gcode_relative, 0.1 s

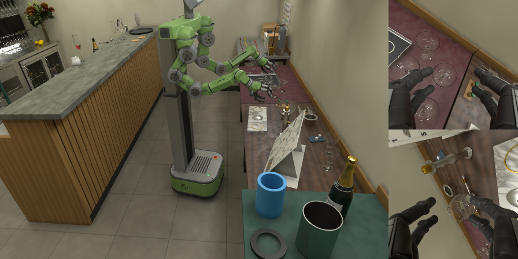R 580 -61 257, 74 20 -64, -67 25 -70, 57, tips 18 -37 147, 18 37 147, -18 37 147, -18 -36 147. L 565 478 252, 68 18 -71, 56 -75 35, 70, tips 18 43 147, 18 -43 147, -18 -43 147, -18 43 147. Base. Camera 677 -1702 1022, -31 79 -53, 94 33 -7

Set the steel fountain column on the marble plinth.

T1 G91 G1 X0.4 Y0.3 Z-0.3 A0.0 B0.3 C0.0 S58.1
T2 G91 G1 X0.0 Y0.0 Z0.0 A0.0 B0.0 C0.0 S70.5
